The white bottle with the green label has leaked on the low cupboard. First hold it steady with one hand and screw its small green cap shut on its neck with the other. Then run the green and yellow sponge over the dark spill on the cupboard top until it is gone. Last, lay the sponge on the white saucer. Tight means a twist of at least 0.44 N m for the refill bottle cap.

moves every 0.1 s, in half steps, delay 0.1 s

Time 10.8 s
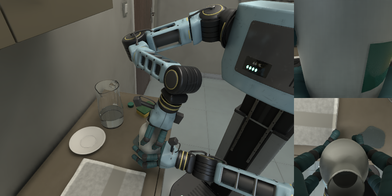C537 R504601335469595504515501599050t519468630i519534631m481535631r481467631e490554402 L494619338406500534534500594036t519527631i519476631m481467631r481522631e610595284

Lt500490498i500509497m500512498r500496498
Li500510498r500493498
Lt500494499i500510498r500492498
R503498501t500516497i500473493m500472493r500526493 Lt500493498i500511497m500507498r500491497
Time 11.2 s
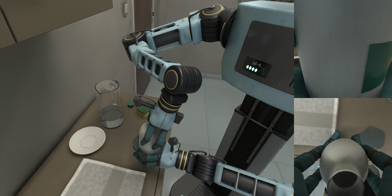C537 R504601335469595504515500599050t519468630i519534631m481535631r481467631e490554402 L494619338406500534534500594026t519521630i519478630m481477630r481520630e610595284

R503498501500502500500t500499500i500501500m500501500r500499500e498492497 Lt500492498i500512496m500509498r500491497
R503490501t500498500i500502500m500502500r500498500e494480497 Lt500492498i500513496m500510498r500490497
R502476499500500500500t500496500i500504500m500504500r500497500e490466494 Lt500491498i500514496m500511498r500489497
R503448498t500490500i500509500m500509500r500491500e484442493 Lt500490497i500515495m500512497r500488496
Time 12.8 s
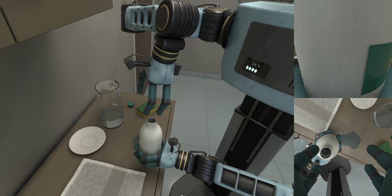C537 R502571344479597508473486595073t519455631i519545631m481545631r481455631e488531409 L494620338406500534534500594022t519519628i519481628m481480628r481518628e609596283

R483498591519456480500
R482506598516456479500 Li500528486m500525489r500473487
R481512603514454480500 Lt500481493i500529486m500526489
R481520608514454480500 Lt500481492i500530485m500527488r500472486
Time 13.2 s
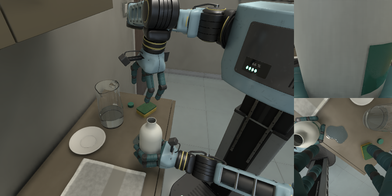C537 R499571356486598512452483586073t519455631i519545631m481545631r481455631e491532423 L494620338406500535535500594021t519518628i519481628m481480628r481517628e609596283

R480526610512452481500 Lt500480492i500531484m500528487r500471485
R481530612509452483500
R482536614506450483500 Lt500479491i500533482m500530486r500470484
R484540613504450486500 Lm500531485r500469483
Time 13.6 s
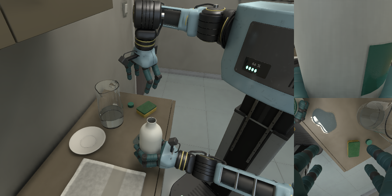C537 R495575376494599515427485567073t519455631i519545631m481545631r481455631e502532441 L494620338406500535535500594020t519518628i519482628m481481628r481517628e609596283

R486544609502450487500 Lt500478490i500534480m500531484r500468482
R487546606500448488500 Lt500477490i500535480m500532484r500467482
R490548603500448491500 Li500536479m500533483r500467481
R489552598496448493500e607482554 Lt500477490i500536478m500534482r500466480
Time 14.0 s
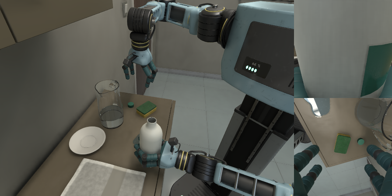C537 R492583393497599515411491544073t519455631i519545631m481545631r481455631e518530456 L494619338406500535535500594018t519517627i519483628m481482628r481516627e609596283

R492556595494448494500e604486544
R492560587494448497500
R493562585494448497500
R494566577493448500500
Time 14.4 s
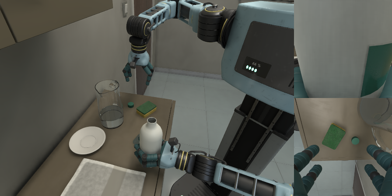C537 R490592408497599510402495517073t519455631i519545631m481545631r481455631e535527463 L494620338406500535535500594018t519517627i519483628m481482628r481516627e609595283

R493570573491448500500
R494576566492448502500
R492582562493448504500e528494505
R489590553493448504500e508504502
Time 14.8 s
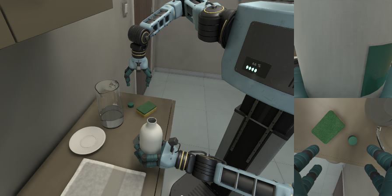C537 R489604420496600505401496489073t519455631i519545631m481545631r481455631e544524465 L494619338406500534534500594018t519517627i519483628m481482628r481516627e609596283

R485598546493450504500e488510500
R481602531495454503500e462514494
R479598519497460502500e449516492
R479584507498470501500e446522490
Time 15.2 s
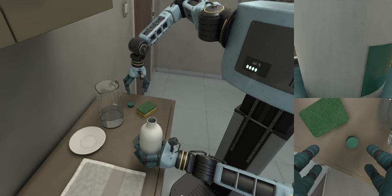C537 R485620426494600499407494463073t519455631i519545631m481545631r481455631e544525466 L494619338406500534534500594018t519517627i519483628m481482628r481516627e609595283

R484560500498482501500e452518488
R489536497e467514491
hold
hold
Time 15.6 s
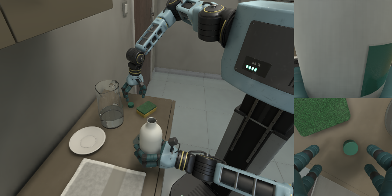C537 R482630427494600498412493454073t519455631i519545631m481545631r481455631e536528464 L494620338406500534534500594018t519517627i519483628m481482628r481516627e609595283

R503500501
hold
hold
hold
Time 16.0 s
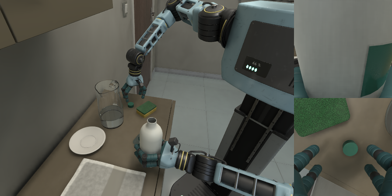C537 R482630427493600498412493454073t519455631i519545631m481545631r481455631e535528464 L494620338406500534534500594018t519517627i519483628m481482628r481516627e609595283

hold
R501502497t500511500i500488500m500488500r500512500
R498508497
R494520494t500511500i500488500m500489500r500512500
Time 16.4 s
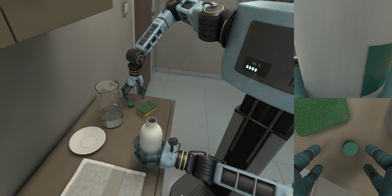C537 R482631427493600498412493454064t519460632i519540631m481541631r481460631e535528464 L494619338406500534534500594018t519517627i519483628m481482628r481516627e609595283

R489532493t500512500i500488500m500488500r500512500
R486538492t500504499i500494499m500493499r500506499
R483542491t500515496i500477494m500476494r500523494
R486538492t500503499i500496499m500496499r500504499 Li500537477m500534481r500467481
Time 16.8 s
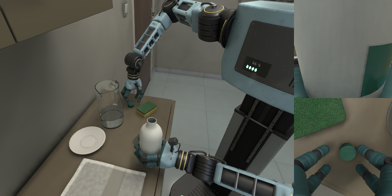C537 R480636426494600498412493454040t519472631i519528631m481529631r481472631e530530462 L494620338406500534534500594018t519517627i519483628m481482628r481516627e609595283

R490532494t500514497i500481495m500481495r500519495
R495522496t500496502i500507503m500507503r500493503
R498514497i500507502m500506502
R501508497t500493502i500510503r500490503
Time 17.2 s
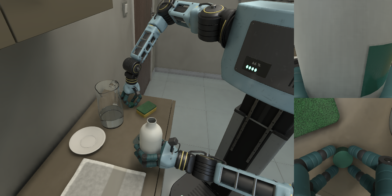C537 R478641425494600498412493454018t519481629i519515628m481516628r481485628e525532460 L494620338406500534534500594018t519517627i519483628m481482628r481516627e609595283

Rm500505501
hold
hold
hold
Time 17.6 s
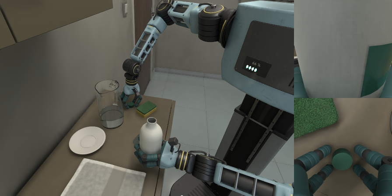C537 R478642425493600498412493454034t519475631i519525631m481525631r481475631e524532459 L494620338406500534534500594018t519517627i519483628m481482628r481516627e609595283

Rt500511500i500489500m500489500r500511500
R503496501500502500500t500503499i500495499m500495499r500505499
Rt500506499i500491498m500490498r500509498
Rt500506498i500491497m500491497r500509497
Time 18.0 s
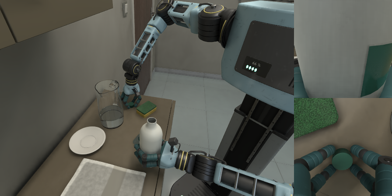C537 R478642425494600498411493454022t519480631i519519631m481519631r481481631e524532459 L494620338406500534534500594018t519517627i519483628m481482628r481516627e609595283

R502498499501498502500r500508498
Rt500503501i500498501m500498501r500502501
R503486498t500498501i500502501m500503501r500498501
R507468496500496500500t500501500i500497500m500498500r500503500
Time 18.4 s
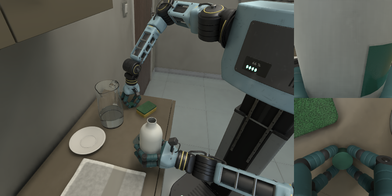C537 R478642425493600498412493454013t519485630i519514630m481514630r481486630e524532459 L494620338406500534534500594018t519517627i519483628m481482628r481516627e609595283

R523444484502492499500t500502499i500494498m500495498r500505498
R543424471502484496500t500504499i500493498m500493498r500507498e549484521
R559412450504478495500e550486520
R568404434505474493500
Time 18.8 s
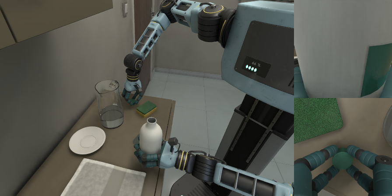C537 R481633422494600499414494449011t519485630i519513630m481512629r481486630e528530461 L494620338406500534534500594018t519517627i519483628m481482628r481516627e609595283

R566404418505474493500m500496499
R561404410504472491500
R550406402504472491500
R539406395504470491500
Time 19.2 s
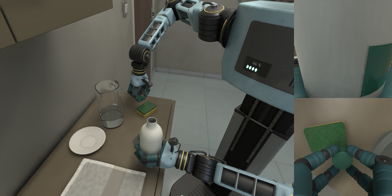C537 R491618409498600500422499437011t519485630i519513630m481512630r481487630e534528463 L494620338406500534534500594018t519517627i519483628m481482628r481516627e609595283

R526408388503470494500
R514410384501468495500
R504412382500468496500
R494414381500466496500
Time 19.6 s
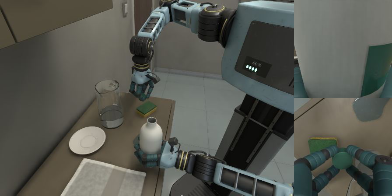C537 R495604392501600502434502425011t519485630i519513630m481512630r481487630e525530460 L494620338406500534534500594018t519517627i519483628m481482628r481516627e609595283

R489416380499466498500
R488416378499466498500
R490418377497466499500
R494418377497466502500e410492395 Le503500501
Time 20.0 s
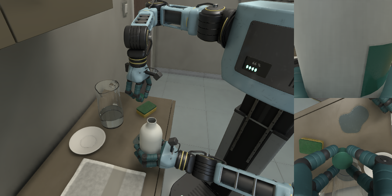C537 R492591374502600503448503414011t519486630i519513630m481512630r481487630e509533449 L494620338406500534534500594018t519517627i519483628m481482628r481516627e609595283

R503418376497466502500
R513418377496466505500
R528420383498468504500
R539424390497470502500
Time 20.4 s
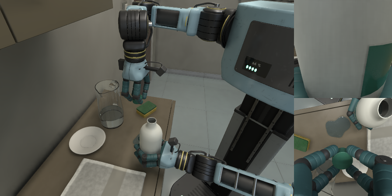C537 R492578354501600502465502406011t519486630i519513630m481512630r481487630e495531432 L494620338406500534534500594018t519517627i519483628m481482628r481516627e609595283

R544432404497474502500
R544442420497480502500
R535458441498486501500
R526470460498490501500
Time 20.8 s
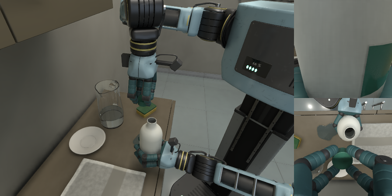C537 R498568339500600500478500402011t519486630i519513630m481512630r481487630e489527415 L494620338406500534534500594018t519517627i519483628m481482628r481516627e609595283

R516484479
hold
hold
hold
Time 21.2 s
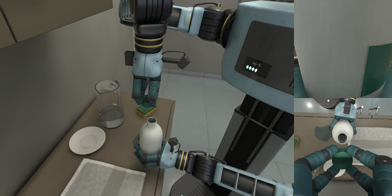C537 R500565335499600500482500402011t519486630i519513630m481512630r481487630e488526409 L494620338406500534534500594018t519517627i519483628m481482628r481516627e609595283

hold
hold
hold
hold
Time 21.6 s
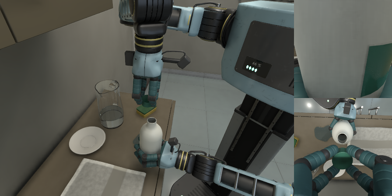C537 R500565335499600500482500402011t519486630i519513630m481512630r481487630e488526409 L494620338406500534534500594018t519517627i519483628m481482628r481516627e609595283

hold
R509514500
R515532498
R523556496e498516501 Li500537476m500534480r500467482
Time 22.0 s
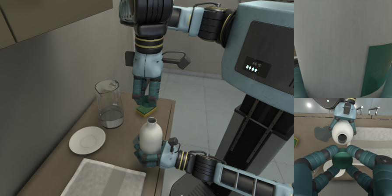C537 R501566335499600500482500402011t519486630i519513630m481512630r481487630e488526409 L494620338406500534534500594018t519517627i519483628m481482628r481516627e609595283

R528572496e498522497
R523572496e498522501
R515562498499500498500
R509546500
